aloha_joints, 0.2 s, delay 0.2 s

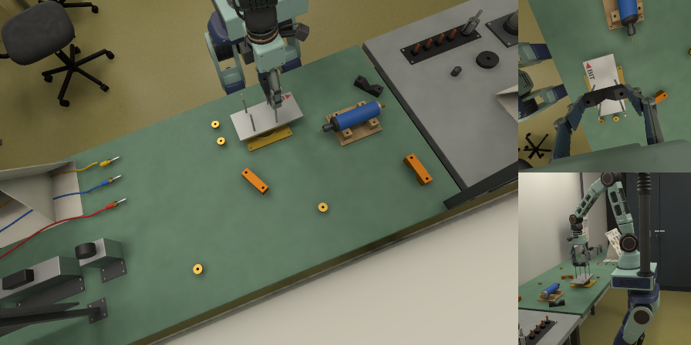R joints -13 8 -28 127 5 46 72, 376 -78 166, 0 0 -100, 100 0 0, 85. Torso joints 390. Base. Camera 832 -214 789, -37 4 -93, 36 93 -11
[-0.231, 0.148, -0.484, 2.213, 0.096, 0.803, 1.258, 0.62, 0.390, 0.000, 0.000, 0.000]

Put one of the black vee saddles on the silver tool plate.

[-0.224, 0.171, -0.480, 2.225, 0.113, 0.772, 1.242, 0.55, 0.390, 0.000, 0.000, 0.000]
